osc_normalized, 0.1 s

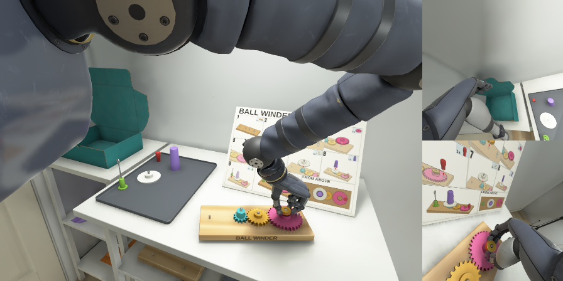R 321 -493 59, 1 0 -100, 23 -97 0, 21, tips 14 28 124, 24 63 125, 7 64 125, -9 40 59, -21 39 54. L 609 32 550, 0 0 -100, -100 0 0, 96, tips 15 12 123, 21 -106 124, 4 -106 125, -13 -107 122, -28 -104 102. Camera -181 -282 476, 92 -1 -39, -1 -100 0

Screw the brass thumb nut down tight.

[-0.003, 0.003, 0.000, 0.002, 0.006, -0.200, 0.88, -0.009, -0.028, 0.008, 0.003, 0.015, 0.004, 0.001, 0.013, 0.008, 0.000, 0.000, 0.000, 0.000, 0.000, 0.000, 0.000, 0.000, 0.000, 0.000, 0.000, 0.000, -1.00, 0.000, 0.000, 0.000, 0.000, 0.000, 0.000, 0.000, 0.000, 0.000, 0.000, 0.000, 0.000, 0.000, 0.000, 0.000]
